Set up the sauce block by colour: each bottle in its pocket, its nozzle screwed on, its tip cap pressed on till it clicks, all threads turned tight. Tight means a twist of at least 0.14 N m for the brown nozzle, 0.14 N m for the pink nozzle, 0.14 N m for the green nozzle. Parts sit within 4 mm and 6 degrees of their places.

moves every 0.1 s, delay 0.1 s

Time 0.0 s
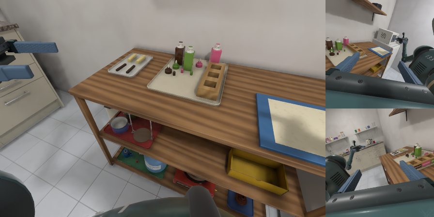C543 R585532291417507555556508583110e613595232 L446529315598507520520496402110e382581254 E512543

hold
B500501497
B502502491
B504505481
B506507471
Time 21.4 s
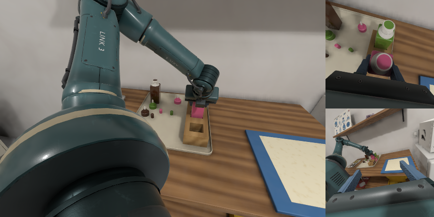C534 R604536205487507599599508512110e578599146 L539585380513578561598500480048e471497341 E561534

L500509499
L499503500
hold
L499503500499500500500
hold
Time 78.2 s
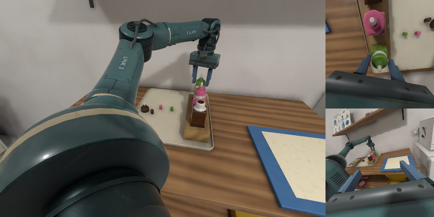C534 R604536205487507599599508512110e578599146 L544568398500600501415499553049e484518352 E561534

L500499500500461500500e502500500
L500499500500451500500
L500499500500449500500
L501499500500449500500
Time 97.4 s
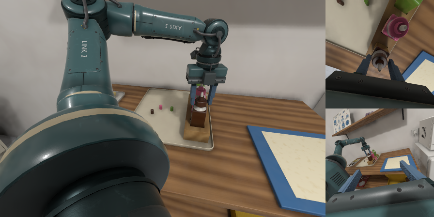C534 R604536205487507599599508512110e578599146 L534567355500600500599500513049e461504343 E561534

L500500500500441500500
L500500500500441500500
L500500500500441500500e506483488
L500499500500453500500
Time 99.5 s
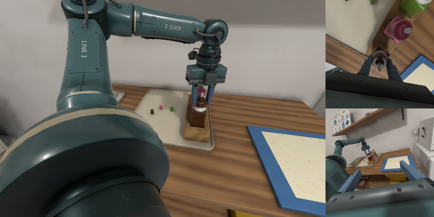C534 R604536205487507599599508512110e578599146 L534567355500600500600500503039e460505344 E561534

L500502500500560500500e498515507
L500502500500559500500
L500502500500559500500
L500502500500559500500
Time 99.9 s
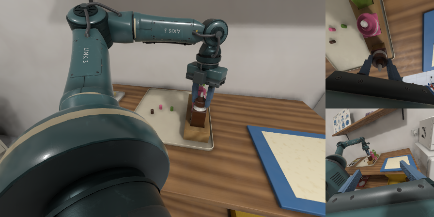C534 R604536205487507599599508512110e578599146 L534567355500600500567500426039e460510346 E561534

L500502500500559500500
L500502500500560500500
L500502500500560500500e499511505
L500502500500559500500
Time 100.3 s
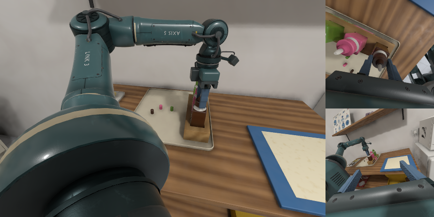C534 R604536205487507599599508512110e578599146 L534567355500600500489500401039e460513348 E561534

L500502500500559500500
L500502500500560500500
L500502500500560500500
L500502500500559500500
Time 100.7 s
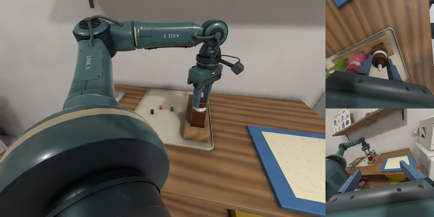C534 R604536205487507599599508512110e578599146 L534567355500600500418500443039e460516349 E561534

L500502500500559500500e499509503
L500502500500559500500
L500502500500560500500
L500502500500560500500
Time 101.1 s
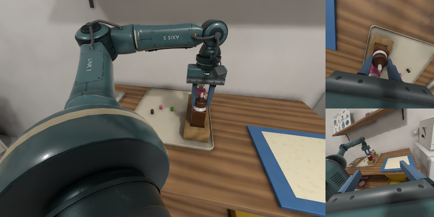C534 R604536205487507599599508512110e578599146 L534567355500600500403500525039e460519350 E561534

L500502500500559500500
L500502500500546500500
L500502500500524500500
hold
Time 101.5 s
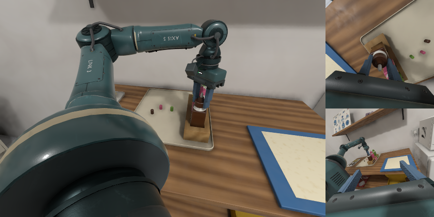C534 R604536205487507599599508512110e578599146 L534567355500600500449500586039e459520350 E561534

hold
hold
L500502500500500500510
L500502500500500500509
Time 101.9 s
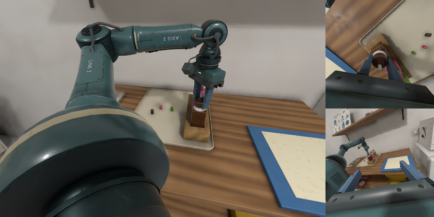C534 R604536205487507599599508512110e578599146 L534567355500600500455500589039e459520350 E561534

hold
hold
L500500500500488500500
L500499500500468500500e499500500
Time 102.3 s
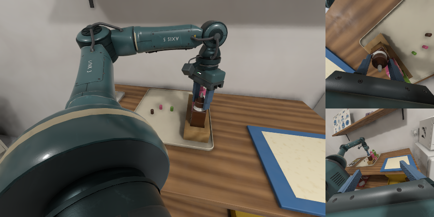C534 R604536205487507599599508512110e578599146 L534568355500600500454500589048e459520350 E561534

L500499500500453500500
L500499500500447500500
L500499500500446500500
L500499500500446499500e499499499
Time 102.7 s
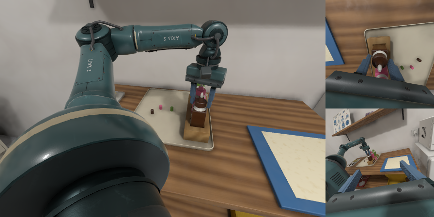C534 R604536205487507599599508512110e578599146 L534568355500600500409500541048e460519350 E561534

L500500500500447499500
L500500500500447500500
L500500499500447500500
L500500500500446500500
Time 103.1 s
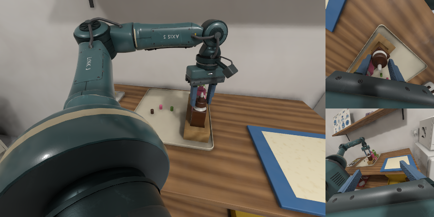C534 R604536205487507599599508512110e578599146 L534567355500600501406500467048e459517349 E561534

L500500500500458500500e500498500
L500500500500478500500
hold
hold
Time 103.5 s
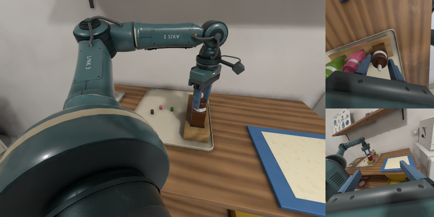C534 R604536205487507599599508512110e578599146 L534568355500600500432500426048e459516349 E561534

hold
L500500500500501500487
hold
hold
hold
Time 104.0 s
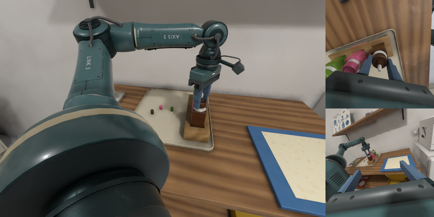C534 R604536205487507599599508512110e578599146 L534568355500600500432500427039e459517349 E561534

L500500500500513500500
L500500500500536500500
L500501500500553500500
L500501500500559500500
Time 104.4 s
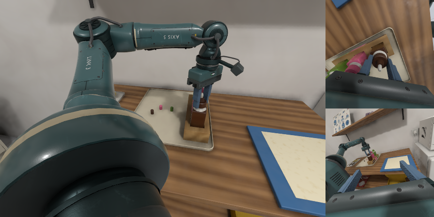C534 R604536205487507599599508512110e578599146 L534568355500600501417500444039e459517349 E561534

L500501500500560500500
L500501500500561500500e500507502
L500501500500555500500
L500501500500544500500
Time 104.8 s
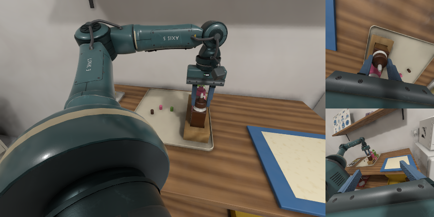C534 R604536205487507599599508512110e578599146 L534568355500600501404500526039e459519350 E561534

L500501500500533500500
L500501500500525500500
L500501500500518500500
L500501500500514500500
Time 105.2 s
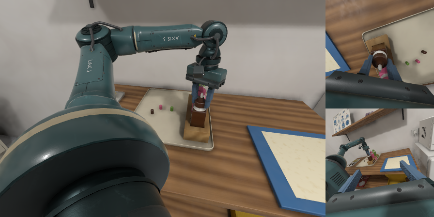C534 R604536205487507599599508512110e578599146 L534568355500600500428500569039e459520350 E561534

L500501500500509500500
hold
hold
L500501500500509500500
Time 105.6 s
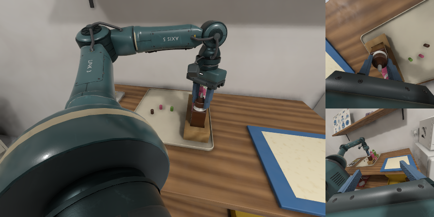C534 R604536205487507599599508512110e578599146 L534568355500600500437500578039e459520350 E561534

L500501500500515500500
L500501500500512500500
hold
hold
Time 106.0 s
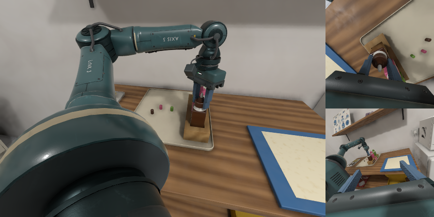C534 R604536205487507599599508512110e578599146 L534568355500600500448500585039e459520350 E561534

L500501500500501500512
hold
L500500500
hold
